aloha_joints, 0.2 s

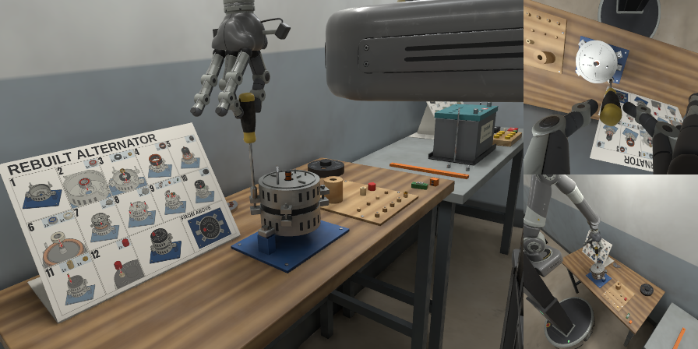R joints 33 23 11 126 -17 37 -114, 450 -173 314, 0 0 -100, 5 100 0, 42, tips 0 -34 176, 30 125 157, 0 32 178, -30 122 160. Torso joints 983. Base. Camera 21 530 433, 47 -82 -31, -88 -48 -7
[0.584, 0.400, 0.184, 2.191, -0.299, 0.649, -1.992, 0.28, 0.000, -0.034, 0.176, 0.030, 0.125, 0.157, 0.000, 0.032, 0.178, -0.030, 0.122, 0.160, 0.983, 0.000, 0.000, 0.000]

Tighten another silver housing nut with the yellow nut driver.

[0.683, 0.409, 0.294, 2.192, -0.383, 0.657, -2.377, 0.28, 0.000, -0.033, 0.176, 0.030, 0.125, 0.157, 0.000, 0.032, 0.178, -0.030, 0.126, 0.156, 0.983, 0.000, 0.000, 0.000]
